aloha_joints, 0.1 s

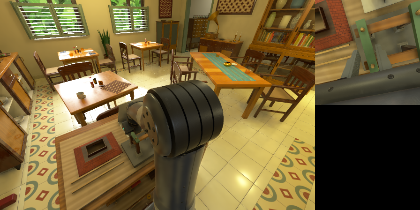R joints 12 12 107 7 40 -15, 462 -65 198, 37 0 -93, -1 -100 0, 33. Torso joints 498. Base. Camera 11 101 719, 65 -48 -59, -59 -80 0
[0.203, 0.210, 1.867, 0.118, 0.694, -0.269, 0.30, 0.498, 0.000, 0.000, 0.000]

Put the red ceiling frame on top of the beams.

[0.203, 0.170, 1.821, 0.107, 0.780, -0.254, 0.30, 0.498, 0.000, 0.000, 0.000]
